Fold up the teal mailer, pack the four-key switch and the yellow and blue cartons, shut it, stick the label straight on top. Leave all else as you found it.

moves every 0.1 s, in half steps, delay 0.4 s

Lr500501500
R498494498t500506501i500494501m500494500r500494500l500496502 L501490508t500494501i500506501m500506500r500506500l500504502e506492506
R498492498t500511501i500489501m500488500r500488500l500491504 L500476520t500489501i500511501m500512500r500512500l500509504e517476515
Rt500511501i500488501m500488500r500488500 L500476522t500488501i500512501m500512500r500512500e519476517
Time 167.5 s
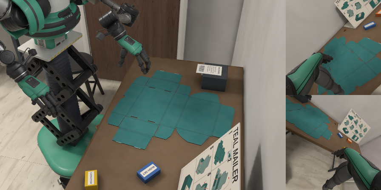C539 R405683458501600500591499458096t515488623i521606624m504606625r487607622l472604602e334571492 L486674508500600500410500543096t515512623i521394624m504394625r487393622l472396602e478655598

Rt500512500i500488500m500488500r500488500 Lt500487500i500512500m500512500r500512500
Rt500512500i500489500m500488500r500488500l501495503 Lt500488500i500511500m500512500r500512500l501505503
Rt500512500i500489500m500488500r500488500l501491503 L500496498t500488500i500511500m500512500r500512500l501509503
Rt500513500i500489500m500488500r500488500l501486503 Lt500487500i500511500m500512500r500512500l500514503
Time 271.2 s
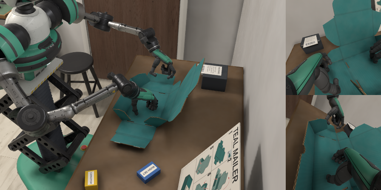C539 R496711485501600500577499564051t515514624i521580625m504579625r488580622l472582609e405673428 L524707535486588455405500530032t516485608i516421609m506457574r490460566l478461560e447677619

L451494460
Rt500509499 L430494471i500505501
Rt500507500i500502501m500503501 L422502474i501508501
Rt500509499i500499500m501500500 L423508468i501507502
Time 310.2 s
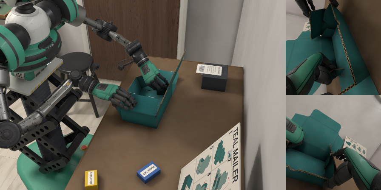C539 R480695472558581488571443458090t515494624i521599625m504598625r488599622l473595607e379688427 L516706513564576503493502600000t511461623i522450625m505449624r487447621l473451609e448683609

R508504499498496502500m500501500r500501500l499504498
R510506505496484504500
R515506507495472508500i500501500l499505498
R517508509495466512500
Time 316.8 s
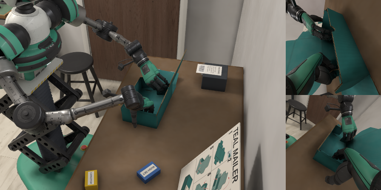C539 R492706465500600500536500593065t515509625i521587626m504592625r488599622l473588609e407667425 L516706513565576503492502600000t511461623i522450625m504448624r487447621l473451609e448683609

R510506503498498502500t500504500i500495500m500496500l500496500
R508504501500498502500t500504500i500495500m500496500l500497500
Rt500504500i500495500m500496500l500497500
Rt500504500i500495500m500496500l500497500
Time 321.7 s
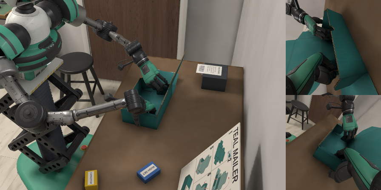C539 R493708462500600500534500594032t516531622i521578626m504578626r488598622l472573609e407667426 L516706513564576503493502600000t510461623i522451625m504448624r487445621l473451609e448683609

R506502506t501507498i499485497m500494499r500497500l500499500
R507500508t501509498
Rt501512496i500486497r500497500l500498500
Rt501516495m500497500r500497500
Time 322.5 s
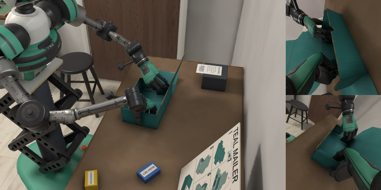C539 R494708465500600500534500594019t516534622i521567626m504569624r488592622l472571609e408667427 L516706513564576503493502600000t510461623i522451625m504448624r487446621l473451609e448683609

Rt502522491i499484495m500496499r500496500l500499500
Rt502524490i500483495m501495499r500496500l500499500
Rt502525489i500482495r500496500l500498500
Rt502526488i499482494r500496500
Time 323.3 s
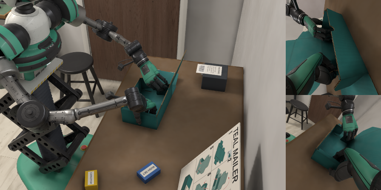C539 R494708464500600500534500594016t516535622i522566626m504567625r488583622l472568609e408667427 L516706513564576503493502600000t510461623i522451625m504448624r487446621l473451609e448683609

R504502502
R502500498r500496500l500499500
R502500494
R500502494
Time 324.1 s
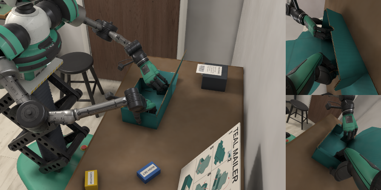C539 R494708464500600500534500594013t516539621i521567626m504567625r488572621l472566609e408667426 L516706513564576503493502600000t510461623i522451625m504448624r487446621l473451609e448683609

R504502502
R504502506
R507500510t503523489r500497500l500499500
R509500511
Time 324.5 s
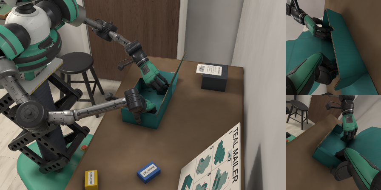C539 R494708463500600500534500594011t516540621i522566626m504567625r488569621l472565609e408667426 L516706513564576503493502600000t510461623i522451625m504448624r487446621l473451609e448683609

hold
Rt503526487i500480493m501495498r500497500l500499500
R507500508
hold
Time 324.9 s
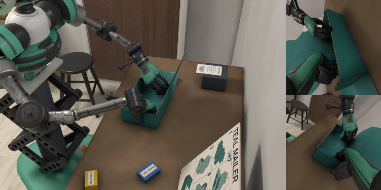C539 R494708464500600500534500594012t516538622i520565626m504565625r488566621l472564609e408667427 L516706513564576503493502600000t510461623i522451625m504448624r487446621l473451609e448683609

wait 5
L504524506502502506500t504483494i498509496m500504498r501502499
L504520506502504506500t500499500i500501500m500501500r500501500
Ri498481493r500497499l500499500 L504516504502504506500t500501500i500499500m500499500r500499500l500499500
L504508502502506504500t502501500i501499500m500498500r500498500l499498500
L502500500500506504500t502501500i500498500m500497500r500496500l502498500
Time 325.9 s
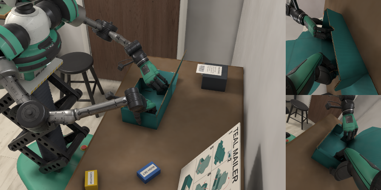C539 R494708464500600500534500594012t516538622i522564626m504565625r488564621l473563609e408667427 L516706513564576503493502600000t510461623i522451625m504448624r487446621l473451609e449682609

L502494500500506502500t502501499i501493501m500496500r500496500l501496500
L502490498500506502500t504506500i501484500m500491501r500491500l500487500
L500490498500506502500t506512500i501476499m500487501r500490500l499484500
L500490500500506502500t506513501i500483499r500491501l500485500
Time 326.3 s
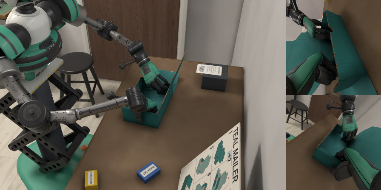C539 R495708465500600500534500594010t516539621i520564626m504565625r488564621l472563609e409667427 L517707514563578502497500600002t508466624i521451625m504447624r487445621l471450609e449681610

L502486500502506502500t503506500i499492499
L504464502502510504500t501500500i499500500l501495500
L504444506503516508500r500499500
L505434508501516512500
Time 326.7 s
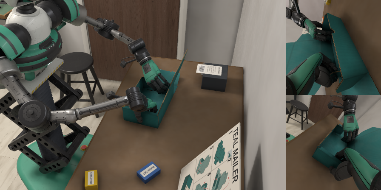C539 R495708465500600500534500594009t516540621i520564626m504565625r488564621l472563609e409667427 L517706513562579499501500600024t513474624i522435625m504436625r487435621l472436609e451680610

L502438506501514512500t500496501m500502500r500502500l500503500
L500448502501506514500t500495501i500503501
Rt503523488i500480492l500499500 L494460498499498516500t500495500
L485474493495486518500i500501500m500502500r500501500
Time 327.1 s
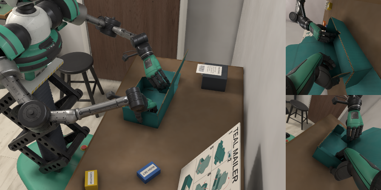C539 R495708465500600500534500594009t516540621i520564626m504565625r488564621l472563609e409667427 L517697514558581495510499599031t515477624i521431625m504432625r487432622l473429609e455674610

L479486492493478519500i500501500m500501500
L475494490492472521500i500501500
Rt502522489r500497499 L475498488492470521500
L475500488492470521500
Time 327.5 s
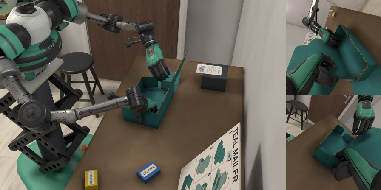C539 R495708465500600500534500594009t516541621i521564626m504565625r488564621l472562609e409667427 L516687514549587493512501599024t515472625i521434626m504434625r487434622l473432609e458671608

L473498488492470521500
L473498488494468521500
L473498488494468521500
L475498488492470521500
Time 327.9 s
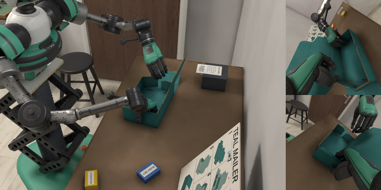C539 R495708465500600500534500594009t517541621i521564626m504565625r488564621l472562609e408667427 L511686512536593496491507599022t516471624i521435626m504435625r487434622l473432609e458673606

L475498490492470521500
L473500490492470521500
L473498490492470521500
L475498490492470521500
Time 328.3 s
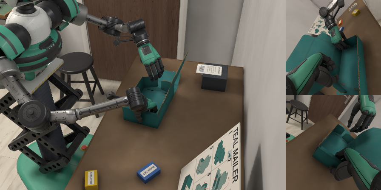C539 R495708465500600500534500594009t517541621i521564626m504565625r488564621l472562609e409667427 L504686509522598498467510594022t516471624i521435626m504435625r487434622l473432609e457675603

L475500490494470521500
L473500490494470521500
Rm499496499l501499500 L473500490492470521500
L473500490492470521500
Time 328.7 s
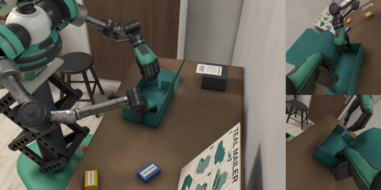C539 R495708465500600500534500594009t517541621i521564626m504565625r488564621l472562609e409667427 L498686507507600494445509583022t516471624i521435626m504435625r487434622l473432609e457678600

Rt502523489i499478492m500493498 L473500490494468523500
L475500490494468523500
L475500488492470521500e497510484
L473504482493474519500
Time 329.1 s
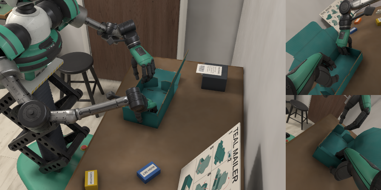C539 R495708465500600500534500594009t517541621i521564626m504565625r488564621l473562609e409667427 L492686504494599488427504568022t516471624i521435626m504435625r487434622l473432609e455681597

L470510470495478514500
L470522448497486508500
L471536430
L477546434
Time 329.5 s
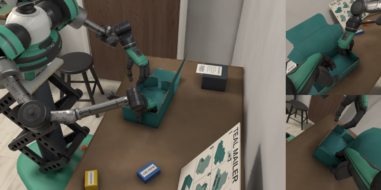C539 R495708465500600500534500594008t517541621i523564626m504564625r488564621l473562609e409667427 L486686502482596480414494550022t516471624i521435626m504435625r487434622l473432609e454684593

L484550449
L489550467
L492548475
L494544480
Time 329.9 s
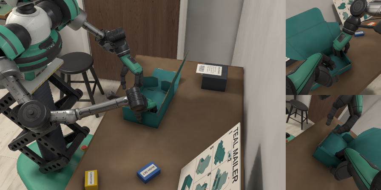C539 R495708465500600500534500594008t517541621i523564626m504564625r488564621l473562609e409667427 L480692490478595476410490543022t516471624i521435626m504435625r487434622l473432609e453687583

L497542484
L497534486
L497524484
L494514480
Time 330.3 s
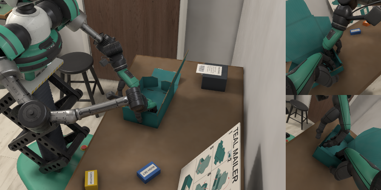C539 R495708465500600500534500594008t517541621i523564626m504564625r488564621l473562609e409667427 L478703482478595476410490543022t516471624i521435626m504435625r487434622l473432609e450690581

L490510481
L493510487
Ri497482493m500496499l500497499 L496516494i501498500
L498518498i501497500
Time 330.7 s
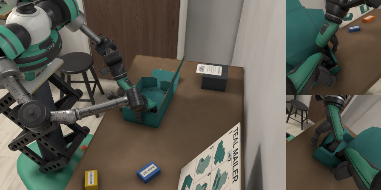C539 R495708465500600500534500594007t517541621i523562626m504564625r488564621l473562609e408667427 L478709479478595476410490543021t516471624i521436625m504435625r487434622l473432609e448692579

L496522498
L496522498i501495501
Li501494502
Li501493502m499499500r500497502
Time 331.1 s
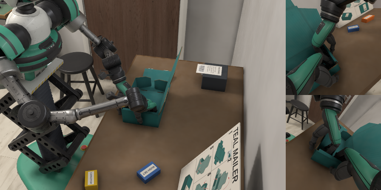C539 R494708465500600500533500594006t515540621i522560626m504563625r488564621l473564609e409667427 L477711477479595476410491542020t516471624i521438625m504435625r488435621l473432609e448692578

L494520500i501492502
Rt503519492i500487495m500497499l500498500 Li501492502m499498501r499496503
R504498504500498500500t501507498i500496499m500499500r500499500l500499500 Li501491502
R504496504500496500500t500499500i500501500m500501500r500501500l500501500 Lm500498501r499496504
R504496504502496500500t500499500r500502500l500502500 Li502491502m500498501r499495504
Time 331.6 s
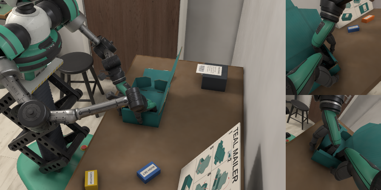C539 R494708465500600500533500594006t515540621i521560626m504563625r488564621l473564609e409667427 L477711477481595476410492543020t516471624i521438625m504436624r488436620l473432609e447692578

R506498504502494500500t500499499i499502500m500503500r500503500l500503500 Li502491502m500498501
R506498502500494500500t500500499i500503500m500503500r500503500l500503500 L496522498i502490502m500498501r498495503
R506498502500494500500t500496500i500507500m500506500r500506500l500505500 Lr498494503
R506496500500494500500t500492501i500507500l500505500 Li502490502
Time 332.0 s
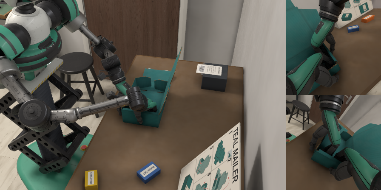C539 R495708465500600500531500595011t515537622i521561626m504564625r488565621l473565609e409667428 L477711477481595476410493543021t516471624i520437625m504435625r488436621l473432609e448692578

R506496500500494500500t500489502m500502500r500503500 Lr497494503
R506498498500494500500i500502500r500499500 Li502490502
R506496498500496500500t500496501 Li503489502r497494503
R504478498500498500500e506484496 Lr497493504
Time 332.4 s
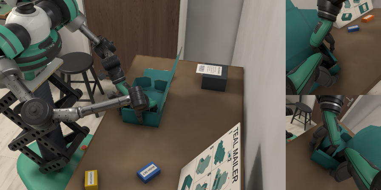C539 R495707466500600500527500596022t515532623i521567626m504569625r488571621l473570609e411666429 L477711477481595476410493543021t516471624i521436625m504434625r488435621l473432609e448692578

R504460498t500503500i500496500m500497500r500499501l500497500
R502448496t500505500i500494500m500495500r500493501l500495500
R502450496i500494500m500495500r500496500
R501452492t500504500i500494500m500495500r500494500l500495500 Li503489501r497492503
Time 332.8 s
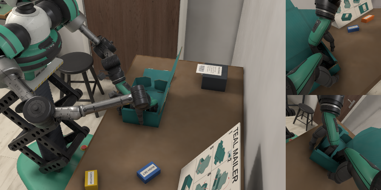C539 R496705466500600500524500597030t515524624i521569626m504569625r488570621l473571609e413665429 L477711477481595476410493543021t516471624i521436625m504434625r488435621l473432609e448692578

R501460488498500502500t500504500m500496500r500496500l500495500 Lm501500500
R499470488490500503500t500504500m500497500r500496500
R497486492482500505500t500501500m500499500 Lr496492503
R498496496474500506500t500504499i500497499m500498499
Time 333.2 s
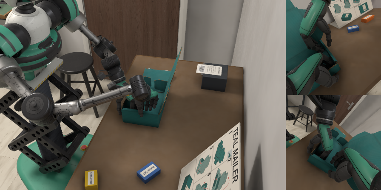C539 R496694465500600500524500597020t515529624i521563626m504564625r488565622l473566609e413660428 L477711477481595476410493543022t516471624i521435625m504434626r488435621l473432609e448692578

R498504498472500506500t500501500i500500499m500499500 Lm499501500r496492504
R500512498482500505500t500503499i500499499
R502520498t500506498i500497499m500498499 Lr496491504
R504522498t501509497i500495499
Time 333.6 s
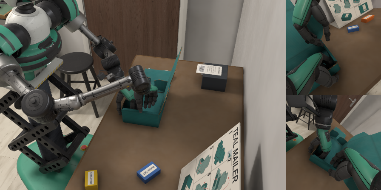C539 R495690463497599488524513596013t515532624i521560626m504561625r488561622l473562609e415657428 L477711477481595476410493543022t516471624i521435625m505434626r488435621l473432609e448692578

R502522498t501507498i500496499 L498522498
R502516498 L500514498499492508500i503490502
R502510496t499493503i500505502m500504503 L500504496498486506500
Rt499492503m500506503 L502498494498486506500r497491503
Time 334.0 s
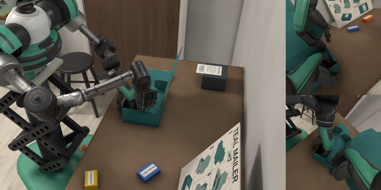C539 R494693463495598480523521595004t515538622i521556624m504559624r488561622l473562609e416656429 L477711477481595476410493543022t516471624i521435625m504435626r487435621l473432609e448692578

Ri500506502m500507504 L503496492498488504500
Ri501507502 L503496488i502494501
Ri501508502m500508504 L501498486
R498514500i501509502m500509504 Li501496501r500499500
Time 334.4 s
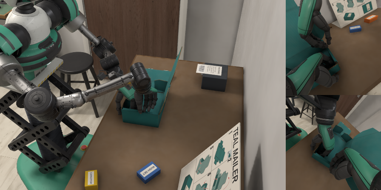C539 R494693463496598480524520595005t515536624i521555624m504556623r488560621l473562609e416657429 L477710477481595475407491536023t516471624i522431626m504435626r486431623l473432609e447692576

R498518502i501510502 L500500494i501497500r500500499
R498520502i501511502m500510504 L500500496i500499500r501502499
R498524502i501512503m500511505 Lr502504499
Ri500513503m499512505 Li500501500r502505498
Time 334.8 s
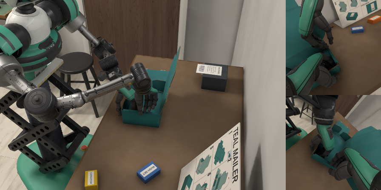C539 R495693463496598480524520595007t515534624i521555624m504557624r488561622l473562609e416657429 L477710475481595474406490533024t516471624i522430627m504435626r485428624l473432609e447692574

R498522500i500514504m499513506 Li500502500r502504498
Ri500515504m499514506 Li500503500
Ri501516504m499515506
Ri501517504m500516506 Li501504499
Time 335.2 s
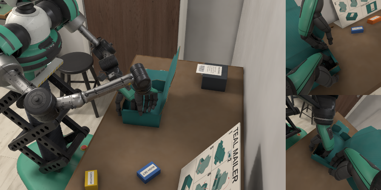C539 R495694463496598480524520595007t515534624i521555623m504556623r488560621l473562609e416657429 L477710475481595474406490533024t516471624i521430626m504435626r486431623l473432609e447692574

R498526500i501518504m500516507
R498528500m499517507 Li501504499
R498532502i501519504m499517507 Li500503499
R498536502i501520505m499518507 Li500503499
R498538502m499518507
R498540500i501522505m499519507
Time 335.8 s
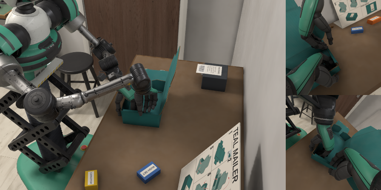C539 R495694463497598481524520595008t515534624i521556624m504557624r488561622l473562609e416657429 L477710475481595474406490533022t516472624i522433626m504435626r488434621l473432609e447692574

Ri501523505m499520507
Ri501524504m499521506
Ri502525504m499522506
Ri502526504
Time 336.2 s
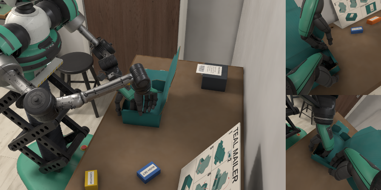C539 R495694463497598481524519595008t515534624i521555624m504557624r488561622l473562609e416657429 L476709475481595473406491533021t516471624i521436625m504435626r488434621l473432609e447692574

Ri502527505m499523507 Li500500501
Ri502528505
Rm499524507 Li499499500
Ri502529504
Ri502529504m499524506
Ri502530503
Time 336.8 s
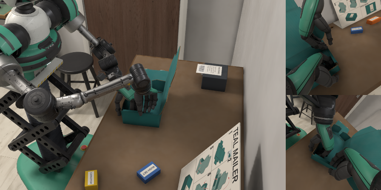C539 R495694463497598481524519595008t515534624i521556624m504558625r488561622l473562609e416657429 L476709475481595473406491533021t516471624i521436625m504435626r488434621l473432609e447692574

R498540502498498504500i502531503
R500526500498496504500m499524505 L508500505500496502500
R502508498498492504500i502531503e504492502 L511498511500494502500i501499501
R502492500498492502500m499522505 L511498515500492500500
R502484496496492502500i502517501m499510503 L509496515500492500500e505496510
R500486496i501507501
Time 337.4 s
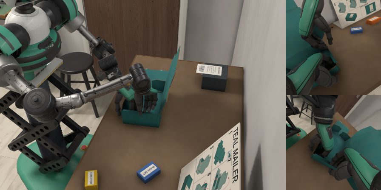C539 R495693462497598481524519595011t515534624i521559625m504560625r488561622l473562609e416657429 L476709475481595473406490533021t516471624i520435625m504435626r488434621l473432609e447692574

R500492498i499487500m500490498
Ri498477498m501481495 L498500500
Ri498478497m501482495
Rm501488497
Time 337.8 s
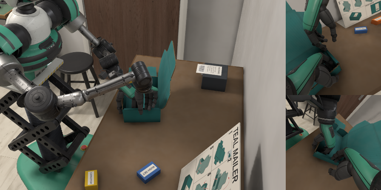C539 R495690462497598480518521596036t515533624i523587628m503582631r488561622l473562609e417654429 L479709478482594472404490528022t516471624i521435626m504435626r488434621l473432609e447692576

Ri500494499
R498500500 L498500502
R496498500
L498500500
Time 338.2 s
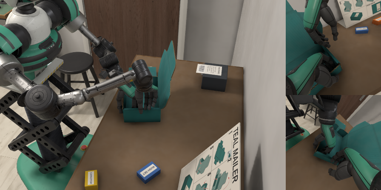C539 R495690461496598479518521596015t515533624i521564626m504564626r488561622l473562609e417654429 L478708478482594473404490528022t516471624i521435626m504435626r488434621l473432609e447692576

hold
hold
hold
R498490502t500495500i500505500m500505500r500505500l500505500 L494494502500484500500t499504500i500496499m500496499r500497500l500496500
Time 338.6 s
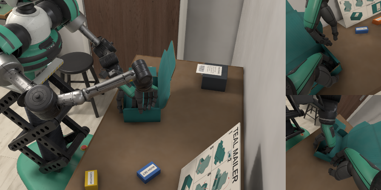C539 R495689461497598479518521596012t515533624i521560626m504560626r488561622l473562609e417654429 L478708478482594473404490528022t516471624i521435626m504435626r488434621l473432609e447692576

R498476502t500491500i500509500m500509500r500509500l500509500 L489484509500472500500t499503500i500498499m500498499r500498500l500497500
R500470500 L483462517500474500500t500508500i500493500m500493500r500493500l500492500
R500472500 L484442525502484500500t500503500i500498500m500497500r500498500l500498500
R500484500 L487426537502494498500t500507500i500493500m500493500r500493500l500493500
R500494500 L492424547502504496500t500510500i500490500m500489500r500490500l500492500
